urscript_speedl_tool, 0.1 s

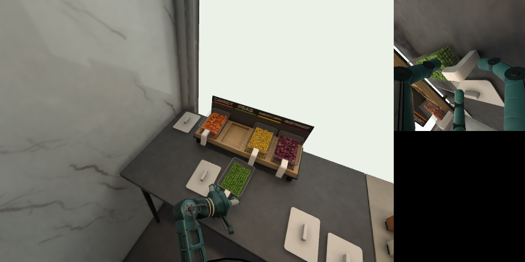R 109 728 324, 34 79 51, -94 31 14, 70, tips 0 -43 152, 38 22 153, -38 22 153. Base. Camera 1661, 0 71 71, 100 0 0

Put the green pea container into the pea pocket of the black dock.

speedl(in_tool([0.009, 0.003, 0.068, 0.00, 0.00, 0.00]), a=5)
rq_move(149)
set_thumb([0.000, 0.012, 0.000])
set_index([0.000, 0.000, 0.000])
set_middle([0.000, 0.000, 0.000])
set_base([0.000, 0.000, 0.00])
